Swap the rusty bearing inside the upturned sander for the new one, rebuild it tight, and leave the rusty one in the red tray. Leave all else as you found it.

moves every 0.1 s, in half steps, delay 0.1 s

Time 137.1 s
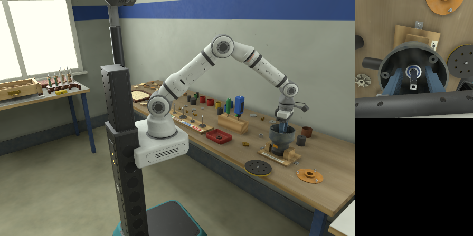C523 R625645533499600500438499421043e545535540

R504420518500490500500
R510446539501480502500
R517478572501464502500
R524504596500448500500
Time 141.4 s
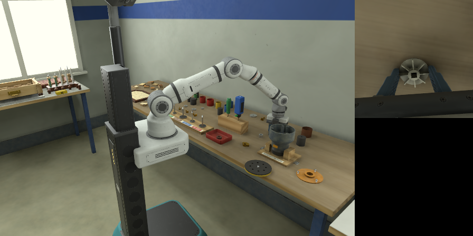C523 R639678588500600500579500438056e563566569

R497454499
R500472500
R500490500
hold
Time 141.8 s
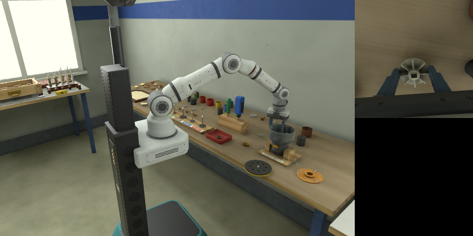C523 R639670587500600500579500438056e562563568

hold
R495482487500502500500
R492464471500506500500
R487438452500510500500
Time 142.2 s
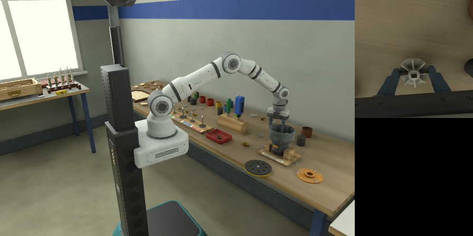C523 R638668586500600500578500437056e560559567

R483420434500512500500
R479408425500512500500
R477404419500514500500
R477408413501514502500
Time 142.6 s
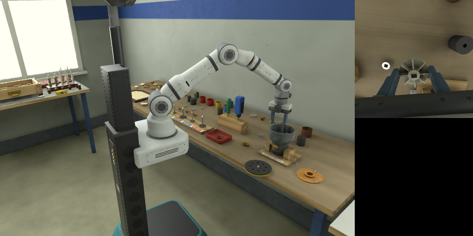C523 R635651571501600500572500431056e552544558

R475418405501514502500
R473436395500514500500
R472452391498512501500
R474474397498510501500
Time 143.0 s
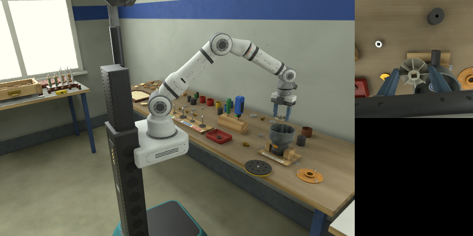C523 R629635550501600501564500423056e544534547

R478492410500508500500
R485512441500506500500
R494522470
R497520491
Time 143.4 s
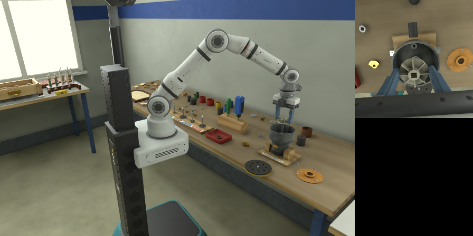C523 R625634534500600501560501420056e542532541

hold
hold
hold
hold
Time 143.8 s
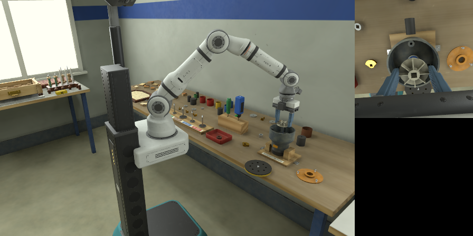C523 R625636534500600501560500420056e542533541

hold
R501510504
R504520505
R501516504
hold
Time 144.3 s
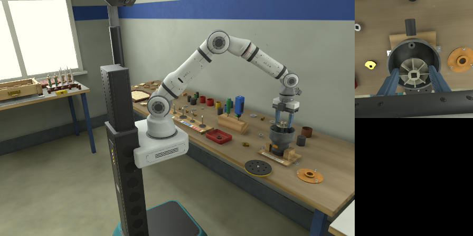C523 R625639534500600501560500420056e544534541

hold
hold
R499510498
R499518498
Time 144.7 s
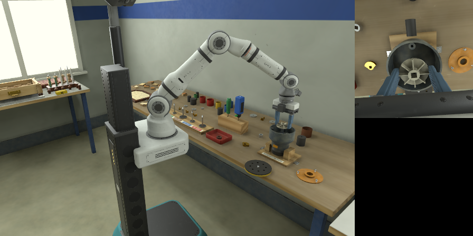C523 R625639534500600501560500420056e544534541

R499514498
hold
hold
hold
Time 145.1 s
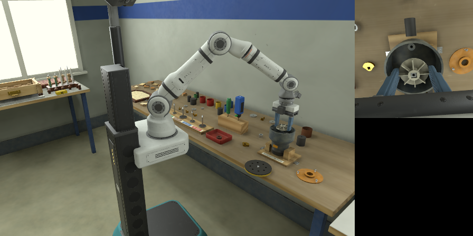C523 R625641534500600501560500420057e544535541

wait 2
R500514500
R500530500
R500538500
R499536498
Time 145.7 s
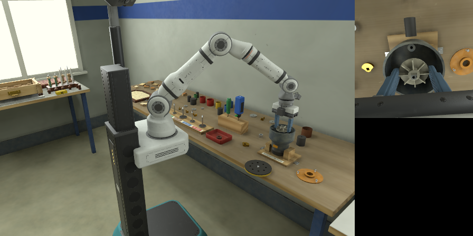C523 R625645534500600501560500420057e546537540

R500520500
R500506500
hold
hold
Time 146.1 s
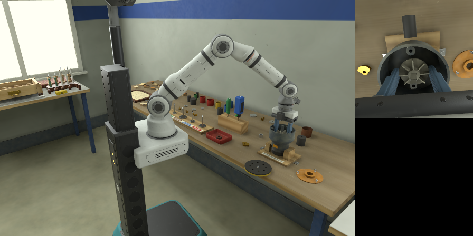C523 R625649534500600501560500420057e547538540

R500500500500500500511
hold
hold
hold
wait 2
